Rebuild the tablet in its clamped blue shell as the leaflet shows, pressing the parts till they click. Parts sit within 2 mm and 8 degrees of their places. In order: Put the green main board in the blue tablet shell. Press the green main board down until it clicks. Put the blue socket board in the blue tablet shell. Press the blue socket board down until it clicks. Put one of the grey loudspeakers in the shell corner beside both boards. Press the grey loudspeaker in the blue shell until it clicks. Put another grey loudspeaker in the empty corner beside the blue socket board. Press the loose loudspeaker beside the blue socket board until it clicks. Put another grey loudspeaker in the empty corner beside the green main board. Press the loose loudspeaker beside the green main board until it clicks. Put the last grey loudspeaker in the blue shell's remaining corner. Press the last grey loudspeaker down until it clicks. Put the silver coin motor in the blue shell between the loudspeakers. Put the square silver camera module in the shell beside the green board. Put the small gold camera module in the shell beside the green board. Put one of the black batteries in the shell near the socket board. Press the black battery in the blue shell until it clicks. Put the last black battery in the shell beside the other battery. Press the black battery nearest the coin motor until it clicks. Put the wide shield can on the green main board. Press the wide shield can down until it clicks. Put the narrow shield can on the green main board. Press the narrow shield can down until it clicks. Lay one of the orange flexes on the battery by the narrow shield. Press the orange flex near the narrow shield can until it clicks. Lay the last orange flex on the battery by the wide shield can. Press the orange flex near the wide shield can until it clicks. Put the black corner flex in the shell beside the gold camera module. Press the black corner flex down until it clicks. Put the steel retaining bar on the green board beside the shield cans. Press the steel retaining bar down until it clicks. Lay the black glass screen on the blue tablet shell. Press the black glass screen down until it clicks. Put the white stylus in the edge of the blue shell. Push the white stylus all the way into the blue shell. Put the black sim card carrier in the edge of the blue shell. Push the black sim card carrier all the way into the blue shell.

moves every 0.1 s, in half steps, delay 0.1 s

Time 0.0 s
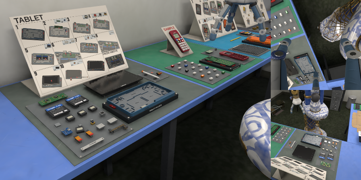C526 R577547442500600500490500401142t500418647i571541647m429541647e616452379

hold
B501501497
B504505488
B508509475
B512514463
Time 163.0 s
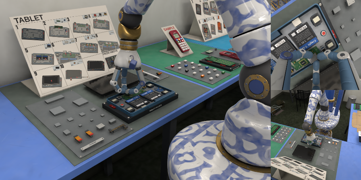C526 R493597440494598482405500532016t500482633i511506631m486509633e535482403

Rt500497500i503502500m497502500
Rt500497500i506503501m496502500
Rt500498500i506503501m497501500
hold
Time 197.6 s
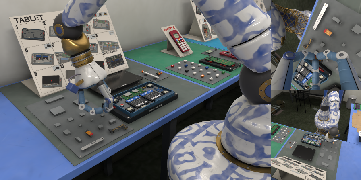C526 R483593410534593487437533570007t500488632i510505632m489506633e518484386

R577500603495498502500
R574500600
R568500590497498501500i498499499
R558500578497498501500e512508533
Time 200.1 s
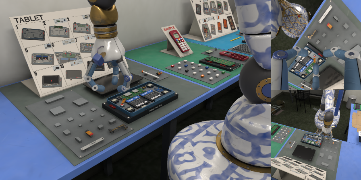C526 R482576406504600498421504562044t500470633i525515633m474515633e541470375

R476482465503498508500
R484488478502498505500
hold
hold
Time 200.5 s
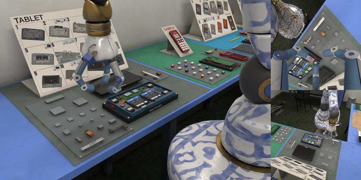C526 R479573401500600500420500560044t500470633i525515633m474515633e543469372

R500500500
hold
R500500500t500504500i498499500m502499500
R503504506499492502500t500510500i493496500m507496500
R506508514499482502500t500513500i490494500m510494500
R508512524501468503500t500511500i490494500m510494500
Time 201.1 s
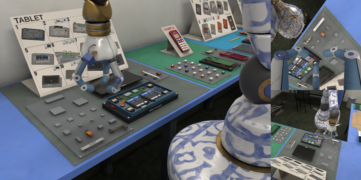C526 R479574402499600500418500557035t500476633i522513633m477513633e543469373

R510518532502458505500t500509500i491495500m510494500
R512520538503454506500t500498499i498499499m502499499
R514522539503452506500t500497500i498499500m501499500
R514522537503450506500t500502500i498499500m503498500
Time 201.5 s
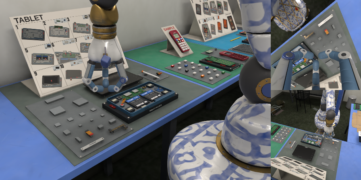C526 R481577407496600500406497535015t500485633i513508633m486508633e543469375

R514520539503450506500t500502499i497498499m503498499
R512520538504450505500t500502500i498499500m502499500
R512522538506452505500t500501500
R514522537506452505500t500502499i498499499m502499499
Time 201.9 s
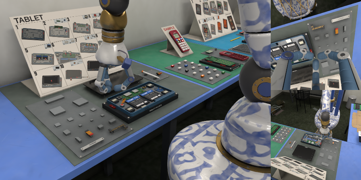C526 R484582416492600500400492495013t500484632i511507632m488507632e542470380

R514520537506450505500t500502500i499500500m501500500
R514520539508450506500t500501499i498499499m502499499
R512522538508452506500t500501500i498499499m502499499
R512520538509452505500i499499500m501499500
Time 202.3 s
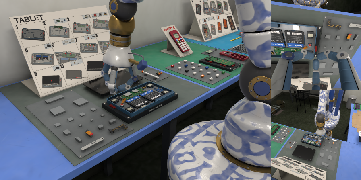C526 R486586423488599500407489464010t500486632i510506632m489507632e542471384

R512520538509452505500t500501501i501500501m499500501
R513520536509454505500i502501501
R513518532507460504500
R509512523505470503500
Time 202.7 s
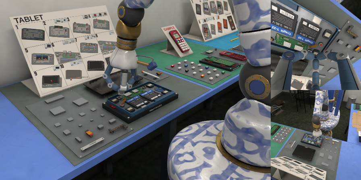C526 R489591432484599501428489431009t500487633i511506632m489506632e543473392

R506506514505482503500
R503502506504492502500
hold
R500500500
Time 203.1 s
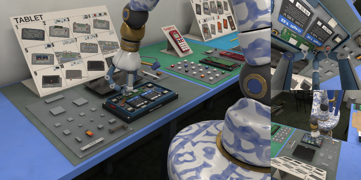C526 R490593434483598502437490423010t500487633i511507633m489506632e544474393

R500500500500500500500
R500502500
R500510500
R501518498
R501522498503500499500
R501520498
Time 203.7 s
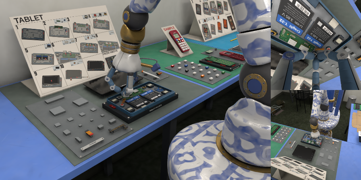C526 R490595434483598502437490423010t500487633i511507633m489506632e542475395

R501518498
R501514498
R498508499
hold
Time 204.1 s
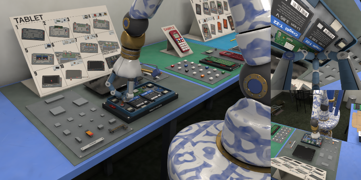C526 R490599434483599503437491423010t500487633i511507633m489506632e541476396

hold
Rt500503500i498499500m502499500
Rt500505500i496498500m504498500
Rt500505500
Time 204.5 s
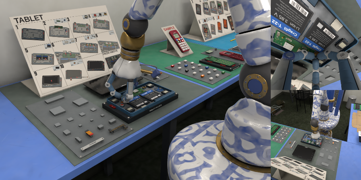C526 R490599434483599503437491423009t500488633i511506632m489506633e541476396

Rt500505500i496497500m504498500
Rt500505500i496497500m504498500
Ri496497500m504497500
Rt500503497i496498497m504498497
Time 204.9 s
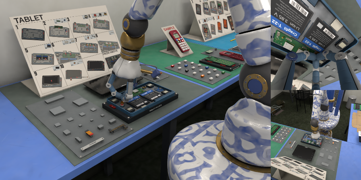C526 R490599434483599503437491423000t500493634i507504634m493504634e541476396

Rt500504497i495497497m505497497
Ri495497496
hold
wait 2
R502488501i496498497m503498497
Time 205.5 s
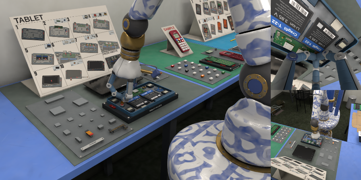C526 R490599434483599503437491423000t500493634i507504634m493504634e541476396

R502476501t500500498i499499498m500500498
R500472500t500495499i503501499m497502499
R500478500t500494499i504502499m496502499
R500486500
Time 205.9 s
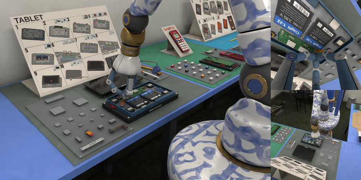C526 R490594434483598503437491423003t500491633i508505633m492505632e543474393

hold
hold
hold
R500500500499508497500
